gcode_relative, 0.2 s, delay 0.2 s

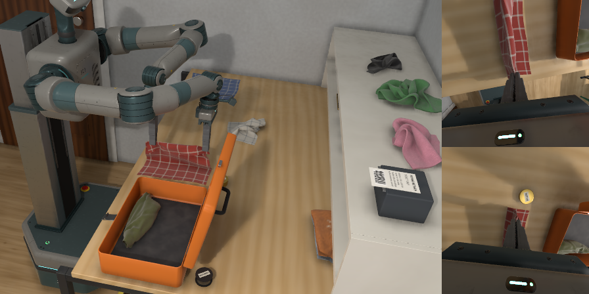R 635 -130 121, 1 -14 -99, 1 -99 14, 2. L 428 -133 113, 1 -15 -99, 1 -99 15, 2. Base. Camera 884 -1457 1068, -12 81 -57, 98 19 6

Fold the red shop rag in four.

T1 G91 G1 X-0.9 Y20.6 Z-2.2 A-2.9 B-0.3 C-0.1 S0.0
T2 G91 G1 X0.1 Y18.0 Z-2.1 A-3.2 B0.3 C0.0 S0.0
